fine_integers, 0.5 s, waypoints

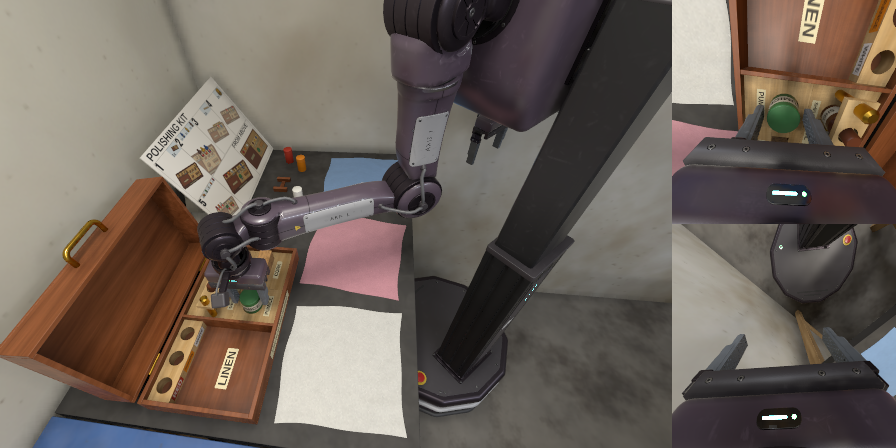R 152 -188 933, 0 0 -100, 0 100 0, 110. L 184 562 881, 0 0 -100, 67 74 0, 56. Base. Camera -237 602 1508, 56 -37 -74, -60 -80 -5
15248,-18845,93311,0,-31398,0,11000,18414,56169,88095,11250,29325,4,5612,0,0,0

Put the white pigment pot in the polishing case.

15240,-18847,93312,0,-31390,10,11000,22642,51673,92480,11125,29004,-124,5612,-2,5,5
